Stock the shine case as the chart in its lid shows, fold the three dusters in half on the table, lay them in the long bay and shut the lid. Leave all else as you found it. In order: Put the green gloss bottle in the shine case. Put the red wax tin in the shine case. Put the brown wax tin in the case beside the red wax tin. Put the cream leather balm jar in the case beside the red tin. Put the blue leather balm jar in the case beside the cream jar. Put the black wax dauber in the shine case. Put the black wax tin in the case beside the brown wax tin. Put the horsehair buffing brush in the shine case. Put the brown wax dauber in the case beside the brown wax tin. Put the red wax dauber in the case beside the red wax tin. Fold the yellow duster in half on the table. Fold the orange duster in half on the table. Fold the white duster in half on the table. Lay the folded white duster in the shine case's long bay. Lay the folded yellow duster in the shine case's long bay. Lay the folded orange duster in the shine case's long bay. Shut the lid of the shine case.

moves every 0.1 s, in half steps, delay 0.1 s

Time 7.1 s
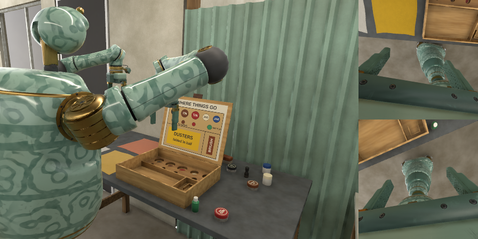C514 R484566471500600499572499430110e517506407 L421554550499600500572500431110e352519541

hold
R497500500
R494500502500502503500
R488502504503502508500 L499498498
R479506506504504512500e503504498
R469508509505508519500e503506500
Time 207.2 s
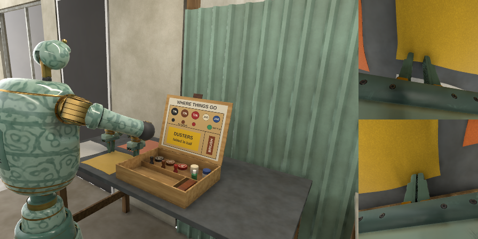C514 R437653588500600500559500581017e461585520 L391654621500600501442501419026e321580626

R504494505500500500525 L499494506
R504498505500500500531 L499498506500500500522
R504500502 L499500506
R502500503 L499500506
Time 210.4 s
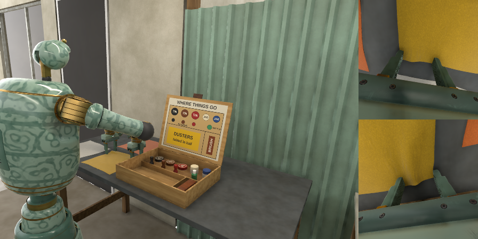C514 R438655588500600500559500581056e460585521 L390656621500600500441500419056e320581626

R498504494500500500496 L496506495501500502496
R497504492 L495506494
R498506494500500500497 L496504495500500500496
L494506495
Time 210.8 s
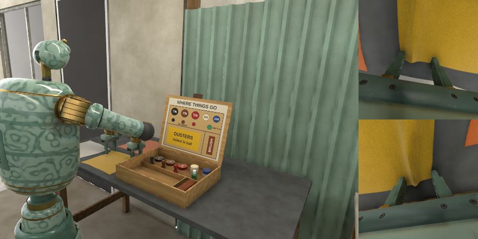C514 R437655588500600500559500581048e461585520 L389656620500600500441500419048e320581626

R498506494 L495506496
hold
hold
R497506492499500498496 L495506494501500502496
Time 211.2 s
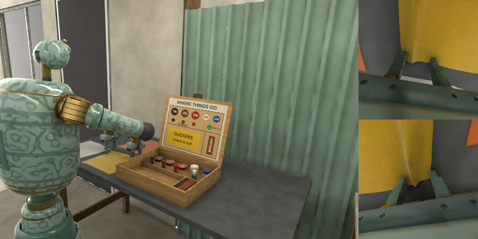C514 R437655587500600500559500581048e461585520 L389656620500600500441500419048e319581626

R495506491499500498490 L494506492501500502490
L495506494
R499506496500500500496 L495506496500500500496
R497506492 L494506495
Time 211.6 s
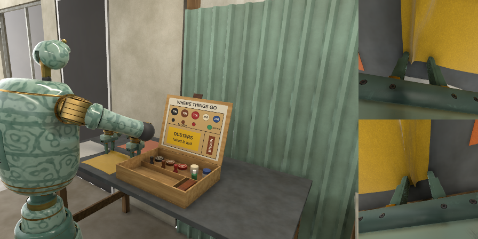C514 R436655586500600500559500581034e461585520 L388656619500600500442500419033e319581626

R498506494500500500495 L496506495500500500496
R497506492 L495506494
R498506494500500500495 L495506496500500500495
R497506492 L494506495
